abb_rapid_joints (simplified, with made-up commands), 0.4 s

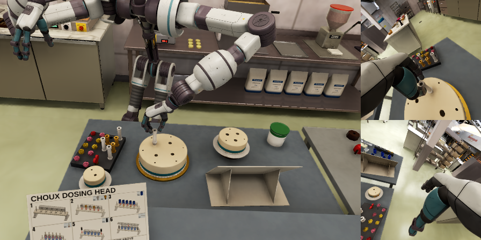R joints 96 41 -46 117 58 -108 56, 678 -147 554, 0 0 -100, 100 0 0, 119, tips 21 -14 152, 30 130 154, 6 130 155. L joints -40 108 30 121 107 -25 -39, 521 300 188, 0 0 -100, -42 91 0, 23, tips 21 -35 153, 30 -80 155, 6 -79 154. Torso joints 495. Base. Camera 1443 704 1021, -76 -23 -61, -35 93 8
T_ROB_R: MoveAbsJ [95.7,40.8,-46.3,117.4,57.6,-108.5,56.2], v10, fine, tool0;
T_ROB_R: g_MoveTo 119.0;
T_ROB_R: Set_thumb [21.3,-13.6,151.9];
T_ROB_R: Set_index [30.0,129.6,153.6];
T_ROB_R: Set_middle [5.7,130.3,154.5];
T_ROB_L: MoveAbsJ [-39.6,107.8,29.6,121.1,106.8,-24.6,-38.9], v10, fine, tool0;
T_ROB_L: g_MoveTo 23.2;
T_ROB_L: Set_thumb [21.0,-35.5,153.3];
T_ROB_L: Set_index [30.1,-79.7,154.8];
T_ROB_L: Set_middle [5.8,-78.5,154.1];
Set_torso [494.8];
Set_base [0.0,0.0,0.0];

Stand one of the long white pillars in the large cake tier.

T_ROB_R: MoveAbsJ [95.7,40.8,-46.3,117.3,57.5,-108.4,56.2], v10, fine, tool0;
T_ROB_L: MoveAbsJ [-37.1,106.6,29.3,122.3,106.2,-26.8,-37.5], v50, fine, tool0;
T_ROB_L: g_MoveTo 29.3;
T_ROB_L: Set_thumb [21.0,-33.5,153.3];
T_ROB_L: Set_index [30.1,-82.7,154.8];
T_ROB_L: Set_middle [5.8,-82.5,154.2];
